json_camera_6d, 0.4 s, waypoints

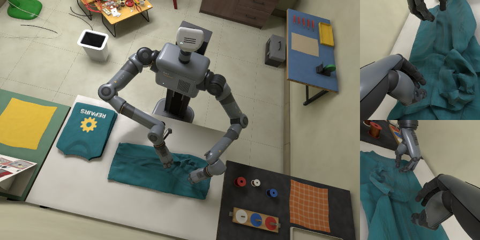R -78 240 1201, -7 46 88, 50 79 -37, 26, tips 17 25 123, 25 68 125, 6 68 124, -14 68 121. L 85 347 1242, -10 37 92, 92 -33 23, 8, tips 16 -35 123, 25 -60 126, 6 -60 125, -14 -58 121. Base. Camera 1324, 13 -38 -92
{"right": {"position": [-0.078, 0.240, 1.201], "rotation": [0.864, -0.414, 0.287, 0.498, 0.786, -0.367], "gripper": 0.026, "thumb": [0.017, 0.025, 0.123], "index": [0.025, 0.068, 0.125], "middle": [0.006, 0.068, 0.124], "ring": [-0.014, 0.068, 0.121]}, "left": {"position": [0.085, 0.347, 1.242], "rotation": [-0.388, -0.869, 0.307, 0.916, -0.328, 0.230], "gripper": 0.008, "thumb": [0.016, -0.035, 0.123], "index": [0.025, -0.060, 0.126], "middle": [0.006, -0.060, 0.125], "ring": [-0.014, -0.058, 0.121]}, "base": [0.000, 0.000, 0.000]}

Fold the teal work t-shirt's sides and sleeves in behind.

{"right": {"position": [-0.077, 0.240, 1.201], "rotation": [0.864, -0.413, 0.287, 0.498, 0.786, -0.367], "gripper": 0.027, "thumb": [0.016, 0.025, 0.123], "index": [0.025, 0.068, 0.124], "middle": [0.006, 0.068, 0.124], "ring": [-0.015, 0.068, 0.121]}, "left": {"position": [0.094, 0.314, 1.262], "rotation": [-0.267, -0.901, 0.342, 0.955, -0.202, 0.216], "gripper": 0.031, "thumb": [0.017, -0.024, 0.124], "index": [0.025, -0.070, 0.125], "middle": [0.006, -0.069, 0.124], "ring": [-0.015, -0.069, 0.121]}, "base": [0.000, 0.000, 0.000]}
